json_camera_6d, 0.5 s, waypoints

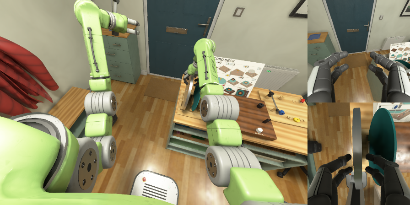R 248 -138 767, 5 45 89, 96 21 -16, 34, tips 18 -25 147, 18 25 146, -18 25 146, -18 -25 146. L -114 -388 602, 42 -37 83, 88 38 -27, 52, tips 18 34 146, 18 -34 147, -18 -35 147, -18 35 147. Base. Head 15 54. Camera 809, 0 -59 -81
{"right": {"position": [0.248, -0.138, 0.767], "rotation": [0.263, -0.868, 0.421, 0.964, 0.214, -0.160], "gripper": 0.034, "thumb": [0.018, -0.025, 0.147], "index": [0.018, 0.025, 0.146], "middle": [-0.018, 0.025, 0.146], "ring": [-0.018, -0.025, 0.146]}, "left": {"position": [-0.114, -0.388, 0.602], "rotation": [0.210, -0.847, -0.488, 0.885, 0.378, -0.273], "gripper": 0.052, "thumb": [0.018, 0.034, 0.146], "index": [0.018, -0.034, 0.147], "middle": [-0.018, -0.035, 0.147], "ring": [-0.018, 0.035, 0.147]}, "base": [0.000, 0.000, 0.000], "head": [0.260, 0.942]}

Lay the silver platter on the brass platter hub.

{"right": {"position": [0.249, -0.117, 0.809], "rotation": [0.263, -0.871, 0.414, 0.963, 0.215, -0.159], "gripper": 0.034, "thumb": [0.018, -0.025, 0.147], "index": [0.018, 0.025, 0.147], "middle": [-0.018, 0.025, 0.146], "ring": [-0.018, -0.025, 0.147]}, "left": {"position": [-0.115, -0.388, 0.602], "rotation": [0.210, -0.847, -0.488, 0.885, 0.377, -0.274], "gripper": 0.052, "thumb": [0.018, 0.035, 0.146], "index": [0.018, -0.034, 0.147], "middle": [-0.018, -0.034, 0.147], "ring": [-0.018, 0.035, 0.147]}, "base": [0.000, 0.000, 0.000], "head": [0.259, 0.942]}
